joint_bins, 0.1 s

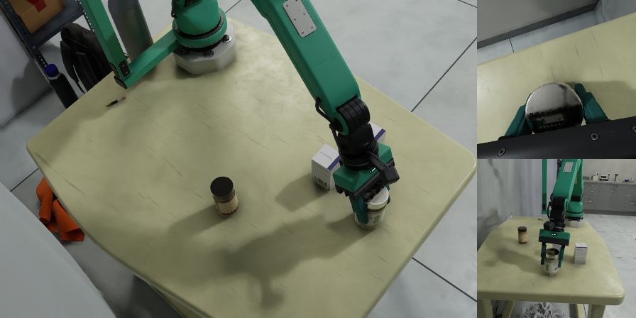R joints 13 45 83 29 172, 616 -144 752, 38 -9 -92, -10 -99 6, 54. Camera 822 -591 1652, -45 34 -83, 73 67 -12

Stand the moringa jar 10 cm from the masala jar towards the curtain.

128 126 128 130 128 83
